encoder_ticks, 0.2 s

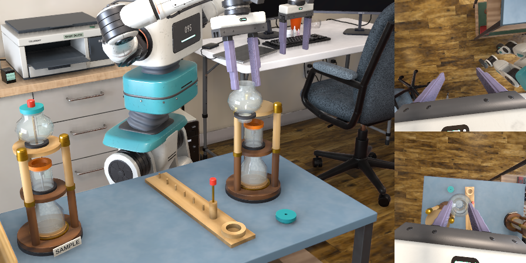R joints 132 54 -107 87 -82 104 68, 496 -389 363, 20 -17 -97, -64 -77 0, 48. L joints 118 71 -98 105 -76 106 2, 400 381 258, 0 1 -100, -54 -84 0, 100. Torso joints 392. Base. Camera 950 -1609 779, -40 83 -39, 90 43 -2
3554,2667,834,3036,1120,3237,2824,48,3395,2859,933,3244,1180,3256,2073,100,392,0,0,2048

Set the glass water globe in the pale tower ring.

3579,2609,836,3048,1170,3248,2893,39,3396,2859,933,3243,1181,3257,2073,100,391,0,0,2048
